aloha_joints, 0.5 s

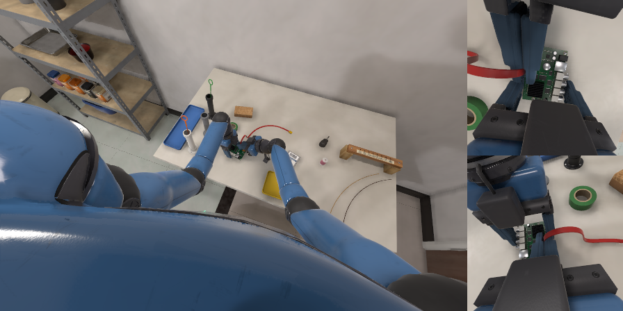R joints -22 23 52 53 -54 -80, 557 134 48, 17 77 -62, 98 -21 0, 5. L joints 1 19 68 14 -91 -104, 532 170 18, -5 -25 -97, -98 21 0, 73. Torso joints 755. Camera 88 19 861, 44 14 -89, 31 -95 0
[0.023, 0.325, 1.192, 0.253, -1.580, -1.811, 0.77, -0.385, 0.406, 0.911, 0.930, -0.947, -1.398, 0.05, 0.755]

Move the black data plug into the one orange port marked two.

[0.021, 0.328, 1.160, 0.252, -1.558, -1.819, 0.67, -0.364, 0.389, 0.941, 0.925, -0.972, -1.399, 0.00, 0.754]
